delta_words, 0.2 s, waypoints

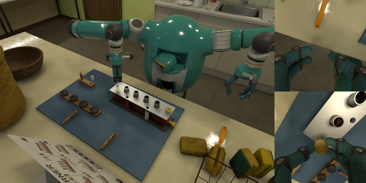R -86 529 684, 0 100 -1, 14 -1 -99, 18, tips 0 -18 145, 12 17 146, -12 17 146. L 438 493 541, 0 100 0, -96 0 28, 32, tips 0 25 145, 12 -24 147, -12 -24 147. Base. Camera 683, 2 67 74, 100 -2 0

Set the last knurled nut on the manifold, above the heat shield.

R left 1 down 19 away 2 tipaway 0 close 14t500510495i500491497m500492498 L right 0 open 1t500500500i500500500m500500500 B500500499
